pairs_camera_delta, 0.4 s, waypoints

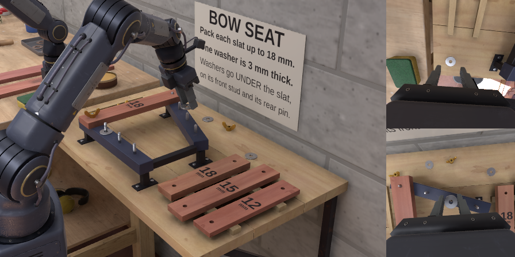R -12 -74 1499, 28 75 61, 61 35 -71, 32. L -402 -83 1647, 0 90 44, 60 35 -72, 48. Base. Camera 735, -1 -89 -45

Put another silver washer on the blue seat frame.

R: position x=+0 y=+0 z=+0 grip=-3 | L: position x=-1 y=+32 z=+17 rotation rx=+0.2 ry=+0.6 rz=-0.2 | base forward=+0 left=+0 turn_left=+0.0
